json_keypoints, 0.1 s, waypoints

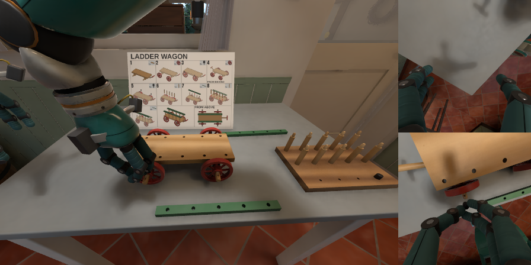R 375 118 827, 2 -7 -100, -26 -96 6, 0, tips 0 -7 144, 12 12 147, -12 1 143. L 439 379 881, 1 0 -100, -85 -53 0, 118, tips 0 69 145, 12 -67 147, -12 -67 147. Base. Head -3 36. Camera 196 -5 1051, 81 -4 -58, -5 -100 0
{"right": {"points": [371.9, 126.8, 946.9, 377.4, 127.7, 826.6, 372.1, 108.5, 827.9], "thumb": [0.0, -7.3, 144.4], "index": [11.5, 12.3, 146.7], "middle": [-11.5, 0.7, 143.3]}, "left": {"points": [438.0, 379.5, 1001.4, 380.3, 342.2, 881.1, 497.3, 416.1, 881.7], "thumb": [0.0, 68.7, 145.4], "index": [11.5, -66.7, 146.7], "middle": [-11.5, -66.8, 146.6]}, "base": [0.0, 0.0, 0.000], "head": [-0.051, 0.620]}

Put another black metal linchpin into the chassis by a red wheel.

{"right": {"points": [376.6, 125.8, 944.9, 382.4, 126.3, 824.6, 377.1, 107.1, 825.9], "thumb": [0.0, 4.0, 139.2], "index": [11.5, -4.7, 138.7], "middle": [-11.5, -3.9, 141.5]}, "left": {"points": [438.1, 378.7, 1001.1, 380.8, 341.6, 880.9, 497.1, 415.0, 881.4], "thumb": [0.0, 68.3, 145.4], "index": [11.5, -66.5, 146.7], "middle": [-11.5, -66.6, 146.7]}, "base": [0.3, 0.2, 0.000], "head": [-0.053, 0.619]}
